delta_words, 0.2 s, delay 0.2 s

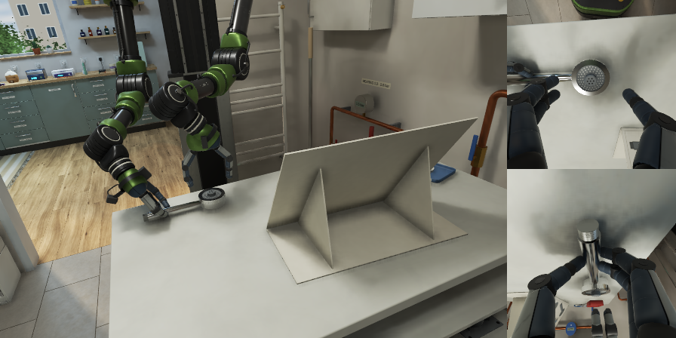R -286 457 740, 44 88 17, -37 0 93, 16, tips 0 -17 144, 12 18 146, -12 15 145. L -155 391 794, 0 100 0, 97 0 22, 93, tips 0 56 145, 12 -54 146, -12 -54 146. Base. Camera 480, -3 43 90, 100 8 0

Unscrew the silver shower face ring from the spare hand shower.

R near 1 tipaway 0 close 15t500513495i500487496m500491497 L left 2 down 39 near 2 cw 4 close 2t500499500i500501500m500501500 B500500500
